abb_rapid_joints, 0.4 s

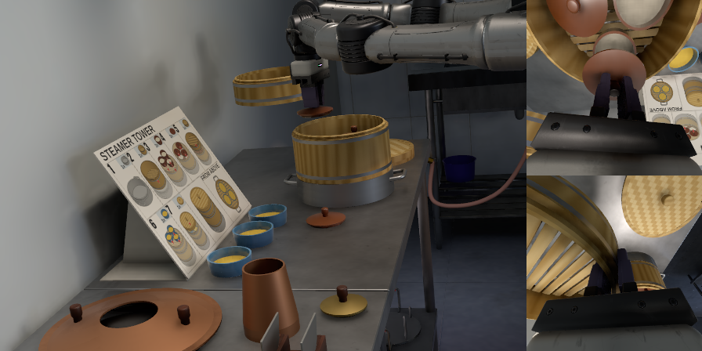R joints 86 38 -72 50 77 -100 -101, 674 -418 254, 0 0 -100, -93 -36 0, 13. L joints 89 -16 -84 41 85 -94 46, 594 -156 234, 0 0 -100, 18 98 0, 15. Torso joints 292. Base. Camera 26 1503 557, 39 -88 -27, -92 -36 -13
T_ROB_R: MoveAbsJ [86.1,38.3,-72.0,49.7,77.5,-99.9,-101.2], vmax, fine, tool0;
T_ROB_R: g_MoveTo 13.0;
T_ROB_L: MoveAbsJ [89.4,-16.4,-83.8,40.8,84.7,-93.6,46.4], vmax, fine, tool0;
T_ROB_L: g_MoveTo 14.5;
Set_torso [291.7];
Set_base [0.0,0.0,0.0];

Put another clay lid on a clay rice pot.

T_ROB_R: MoveAbsJ [86.2,38.4,-71.8,49.8,77.5,-99.5,-101.2], vmax, fine, tool0;
T_ROB_R: g_MoveTo 0.0;
T_ROB_L: MoveAbsJ [83.4,-16.9,-85.6,39.1,81.0,-89.0,45.3], vmax, fine, tool0;
T_ROB_L: g_MoveTo 0.0;
Set_base [0.0,-0.1,0.0];
